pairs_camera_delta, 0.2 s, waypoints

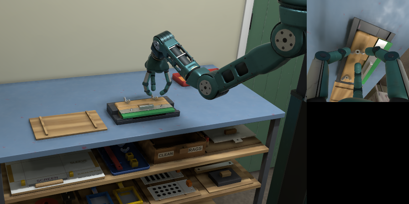R 7 -47 1712, -7 90 42, 24 43 -87, 40, tips 0 -28 152, 24 14 152, -25 14 152. Base. Camera 772, 7 -90 -43

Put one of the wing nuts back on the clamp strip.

position x=-2 y=+10 z=+4 rotation rx=+0.1 ry=-0.2 rz=-0.1 grip=-1 thumb thumb_x=+0 thumb_y=+0 thumb_z=+0 index index_x=+0 index_y=+1 index_z=+0 middle middle_x=+0 middle_y=+0 middle_z=+0 | base forward=+0 left=+0 turn_left=+0.0
